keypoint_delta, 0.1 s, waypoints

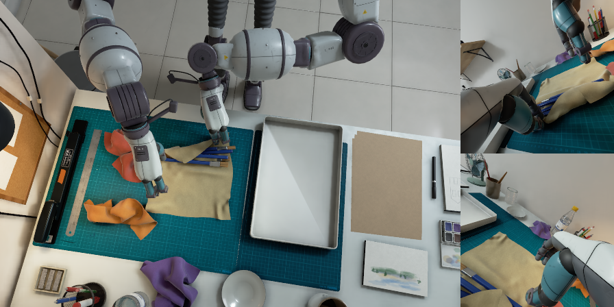R -188 944 230, 8 100 0, 3 0 -100, 70, tips 21 13 153, 30 103 155, 6 103 155. L -31 1004 357, 11 96 -27, -32 29 90, 0, tips 21 -48 155, 30 -65 156, 6 -62 155. Base. Camera 1038, 1 96 29, 100 -1 0

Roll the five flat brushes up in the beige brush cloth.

R499501499501500505501500496t500500500i500500500m500499500 L501499500497502504500499496t501487496i499510497m500505498 B500500500
